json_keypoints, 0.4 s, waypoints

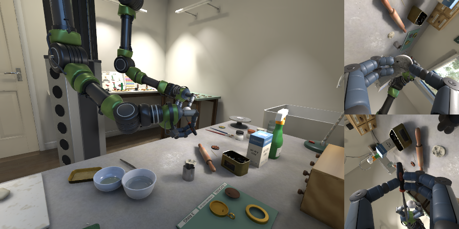R 555 -151 170, 58 66 -48, -63 -1 -77, 5, tips 0 -12 128, 12 11 130, -12 10 130. L 484 49 188, 38 -76 -52, 71 -13 70, 29, tips 0 23 128, 12 -23 131, -12 -23 131. Base. Camera 642 -701 360, -28 93 -25, 95 30 5
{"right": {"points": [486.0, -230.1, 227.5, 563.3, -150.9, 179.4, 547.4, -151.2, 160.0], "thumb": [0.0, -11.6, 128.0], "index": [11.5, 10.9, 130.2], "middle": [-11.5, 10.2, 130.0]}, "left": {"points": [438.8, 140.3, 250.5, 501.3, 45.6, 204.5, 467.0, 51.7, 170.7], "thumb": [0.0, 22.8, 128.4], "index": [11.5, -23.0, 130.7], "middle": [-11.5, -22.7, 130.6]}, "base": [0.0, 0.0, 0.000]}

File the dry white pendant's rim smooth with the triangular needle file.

{"right": {"points": [484.1, -237.3, 232.0, 559.7, -158.1, 181.9, 547.0, -158.3, 166.4], "thumb": [0.0, -2.7, 122.2], "index": [11.5, 2.8, 126.0], "middle": [-11.5, 2.4, 125.3]}, "left": {"points": [451.7, 120.0, 224.9, 469.6, 26.7, 149.7, 456.0, 48.0, 127.4], "thumb": [0.0, 11.0, 122.6], "index": [11.5, -13.4, 126.6], "middle": [-11.5, -13.0, 126.0]}, "base": [-0.2, 0.0, 0.000]}
